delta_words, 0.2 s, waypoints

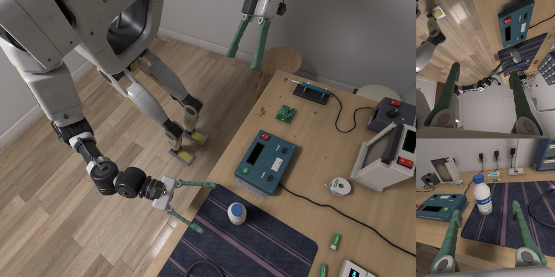R -95 648 103, 91 31 -27, -28 0 -96, 124. L 46 438 504, -36 79 -49, 48 -30 -83, 124. Camera 739, -12 87 47, 99 14 0

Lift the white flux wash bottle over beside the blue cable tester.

R right 19 down 5 near 2 close 6 L right 0
